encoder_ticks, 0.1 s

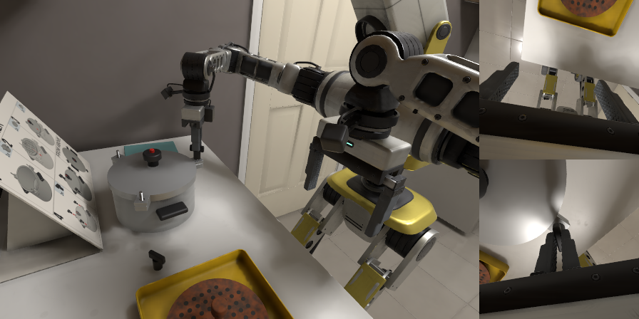R joints 107 71 -99 119 -82 93 -93, 369 -296 168, 0 0 -100, -62 -78 0, 9. L joints 105 42 -77 123 -68 103 -95, 320 130 254, 0 0 -100, 0 -100 0, 110. Torso joints 323. Base. Camera 638 317 501, -49 -72 -49, -85 52 7
3260,2851,924,3402,1117,3111,985,9,3247,2525,1169,3445,1279,3214,963,110,323,0,0,2048

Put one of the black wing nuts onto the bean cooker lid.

3261,2852,916,3404,1114,3105,1229,45,3244,2526,1167,3447,1276,3213,963,110,325,0,0,2048
